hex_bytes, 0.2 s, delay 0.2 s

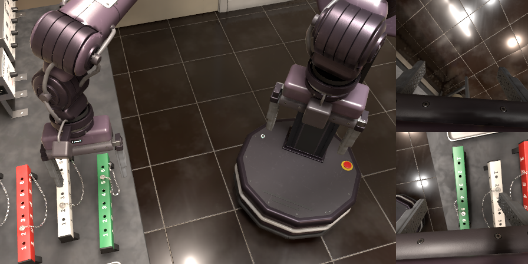R -200 635 344, 5 97 -25, -98 0 -18, 110. L 183 509 354, 0 100 0, 92 0 -40, 110. Camera 1639, 1 82 57, 100 -1 0

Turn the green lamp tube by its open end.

7D17FB8E58008008000008078028DF800800800000
